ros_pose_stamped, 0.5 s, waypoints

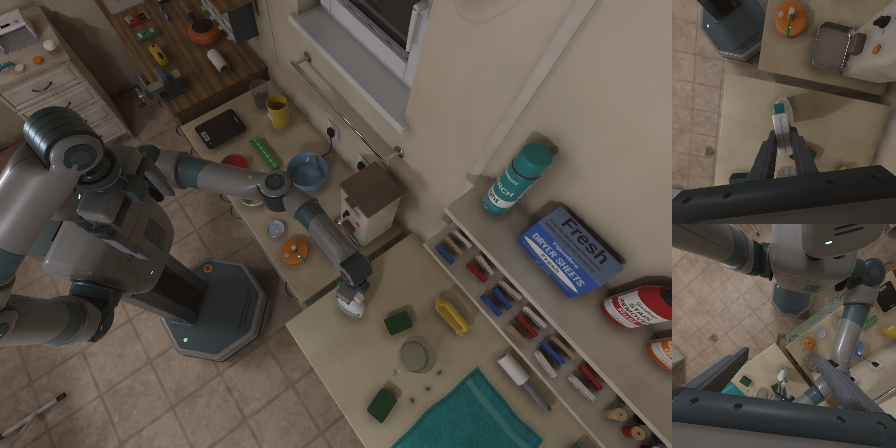R 358 -60 782, 0 0 -100, 0 100 0, 128. L 766 -14 254, 0 -1 -100, 43 90 0, 24. Camera 762 -298 1435, -7 40 -91, 99 16 -1
right_pose: {position: {x: 0.3580, y: -0.0605, z: 0.7818}, orientation: {x: 0.000, y: -1.000, z: -0.001, w: 0.001}}
right_gripper: {position: 0.1280}
left_pose: {position: {x: 0.7663, y: -0.0139, z: 0.2535}, orientation: {x: 0.218, y: 0.976, z: -0.002, w: 0.003}}
left_gripper: {position: 0.0238}

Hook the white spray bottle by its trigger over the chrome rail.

right_pose: {position: {x: 0.3579, y: -0.0604, z: 0.7819}, orientation: {x: 0.000, y: -1.000, z: 0.000, w: 0.000}}
left_pose: {position: {x: 0.7531, y: 0.0027, z: 0.3175}, orientation: {x: 0.270, y: 0.963, z: -0.001, w: -0.004}}
left_gripper: {position: 0.0003}
